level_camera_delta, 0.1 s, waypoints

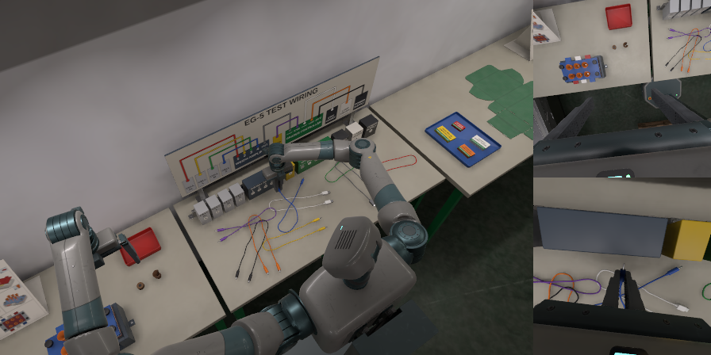R -1 1444 951, 1 100 0, 89 0 46, 10. L -465 971 374, 0 100 0, 85 0 53, 128. Base. Camera 1513, -3 82 57, 100 4 0

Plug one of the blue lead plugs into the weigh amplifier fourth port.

R491513506501493501490 L501499501500500500500 B500500500
